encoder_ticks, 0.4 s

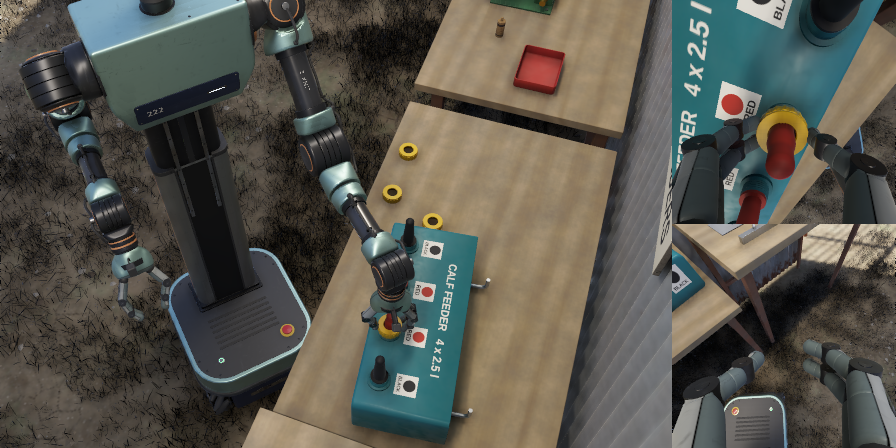R joints -45 0 132 -1 -47 91, 330 -240 231, 64 -1 -76, -1 -100 0, 42, tips 0 -31 146, 12 29 147, -12 29 147. L joints 34 0 51 0 -85 68, 586 236 167, 0 0 -100, -38 -92 0, 46, tips 0 31 145, 12 -33 147, -12 -32 146. Torso joints 917. Base. Camera 1270 -200 1685, -53 24 -81, 45 89 -3
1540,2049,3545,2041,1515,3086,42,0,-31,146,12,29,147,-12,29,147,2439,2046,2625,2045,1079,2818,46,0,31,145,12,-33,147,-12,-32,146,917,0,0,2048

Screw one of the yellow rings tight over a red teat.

1542,2050,3544,2041,1513,3087,42,0,-31,146,12,29,146,-12,29,147,2444,2046,2612,2045,1086,2249,32,0,5,137,12,-11,141,-12,-12,141,917,0,0,2048
